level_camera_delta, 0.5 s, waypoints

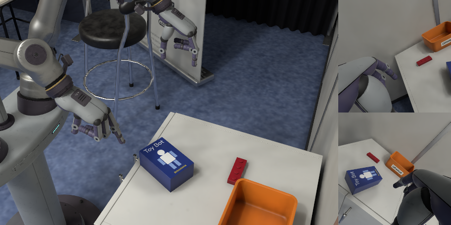R -179 658 670, 0 100 0, 93 0 -35, 72, tips 17 -12 136, 28 115 137, 6 36 98, -11 31 88. L 34 613 964, -2 99 -10, -95 1 31, 52, tips 17 0 137, 27 -101 138, 5 -37 99, -11 -31 88. Camera 860, 0 65 76, 100 0 0

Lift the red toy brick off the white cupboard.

R500500500500500500501t500500500m500500500r500500500 L616590379464484508496t500498499i501501499m500500499r500501500
